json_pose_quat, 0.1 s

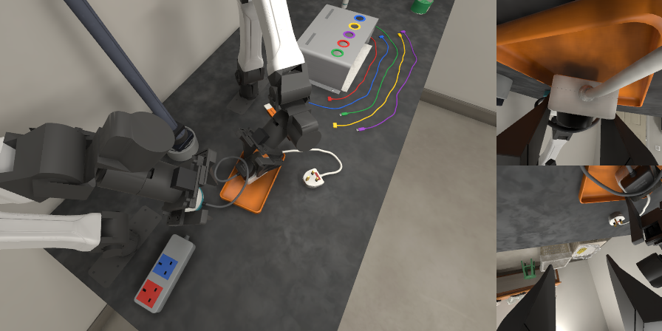R 238 -136 979, 61 39 -69, -43 89 12, 65. L 234 38 840, -34 -66 -67, 90 -44 -2, 60. Camera 394 -227 1413, -27 40 -88, 86 52 -3
{"right": {"position": [0.238, -0.136, 0.979], "rotation": [0.366, -0.182, 0.901, 0.142], "gripper": 0.065}, "left": {"position": [0.234, 0.038, 0.840], "rotation": [0.207, 0.773, 0.487, -0.350], "gripper": 0.060}}

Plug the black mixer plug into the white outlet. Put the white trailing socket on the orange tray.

{"right": {"position": [0.239, -0.140, 0.978], "rotation": [0.355, -0.185, 0.905, 0.142]}, "left": {"position": [0.237, 0.033, 0.836], "rotation": [0.220, 0.769, 0.482, -0.358], "gripper": 0.058}}
